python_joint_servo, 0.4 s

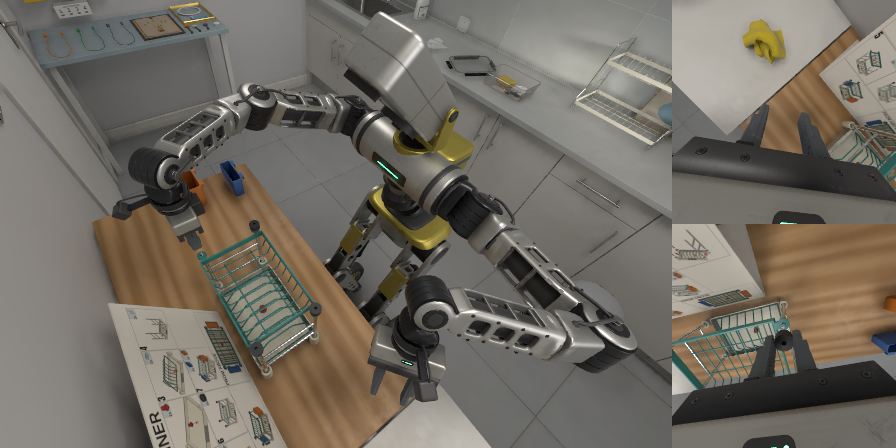R joints 111 10 -106 45 -67 97 -146, 577 -116 267, 0 0 -100, -1 -100 0, 24. L joints 118 73 -99 118 -99 97 -104, 425 365 253, 34 24 -91, 57 -82 0, 42. Torso joints 377. Base. Camera 590 359 852, -41 -45 -79, -80 60 7
right.servo_j([1.943, 0.176, -1.845, 0.778, -1.172, 1.691, -2.556])
right.gripper.move(0.024)
left.servo_j([2.056, 1.279, -1.724, 2.058, -1.732, 1.696, -1.807])
left.gripper.move(0.042)
torso.move(0.377)
base.move(0.000, 0.000, 0.000)

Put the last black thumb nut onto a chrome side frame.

right.servo_j([1.921, 0.197, -1.849, 0.831, -1.183, 1.653, -2.528])
right.gripper.move(0.000)
